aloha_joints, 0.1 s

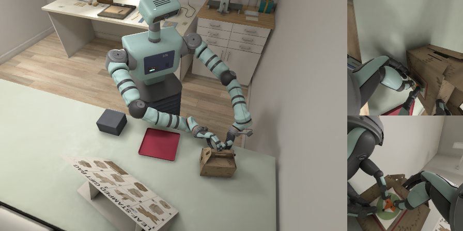R joints 82 18 -92 69 -8 -88 139, 681 39 95, 93 2 -37, 37 14 92, 38, tips 14 14 105, 17 65 105, 3 64 105. L joints 70 36 -52 52 130 -63 122, 676 69 47, 20 -98 -1, -13 -4 99, 14, tips 13 -26 104, 18 -52 106, 4 -52 106. Torso joints 212. Base. Camera 993 -359 872, -58 30 -76, 44 90 2
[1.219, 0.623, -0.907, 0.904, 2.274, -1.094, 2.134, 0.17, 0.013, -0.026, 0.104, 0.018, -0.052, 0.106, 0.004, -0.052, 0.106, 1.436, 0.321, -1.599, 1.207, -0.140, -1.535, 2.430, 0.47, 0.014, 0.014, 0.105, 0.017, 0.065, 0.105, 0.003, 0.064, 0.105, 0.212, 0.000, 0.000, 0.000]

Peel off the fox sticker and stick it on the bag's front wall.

[1.230, 0.622, -0.918, 0.897, 2.273, -1.101, 2.160, 0.17, 0.013, -0.026, 0.105, 0.017, -0.052, 0.106, 0.004, -0.052, 0.106, 1.434, 0.313, -1.612, 1.182, -0.150, -1.519, 2.439, 0.29, 0.009, 0.019, 0.104, 0.017, 0.050, 0.102, 0.004, 0.049, 0.100, 0.212, 0.000, 0.000, 0.000]
